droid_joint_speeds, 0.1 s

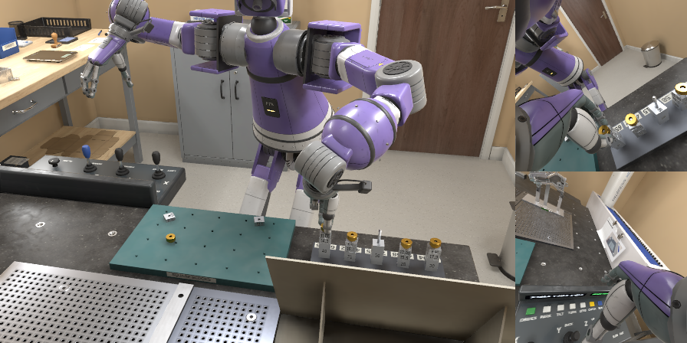R joints 121 97 -66 143 80 -92 61, 350 -332 272, 0 0 -100, 95 -30 0, 96, tips 15 -12 123, 21 106 124, 4 106 125, -13 107 122. L joints 122 53 -112 73 121 -105 -143, 441 349 108, 0 0 -100, 94 33 0, 17, tips 20 -30 124, 23 -62 126, 5 -62 125, -10 -43 56. Torso joints 440. Camera 1225 641 695, -76 -44 -48, -50 87 -1

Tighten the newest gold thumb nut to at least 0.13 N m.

[-0.01, 0.00, -0.01, 0.01, -0.01, 0.01, 0.01, 0.00, 0.000, 0.000, 0.000, 0.000, 0.000, 0.000, 0.000, 0.000, 0.000, 0.000, 0.000, 0.000, 0.00, 0.43, 0.02, 0.10, 0.52, 0.68, 1.40, 0.76, -0.015, 0.028, 0.000, 0.004, -0.037, -0.003, 0.000, -0.027, -0.001, 0.000, 0.005, 0.023, 0.004]
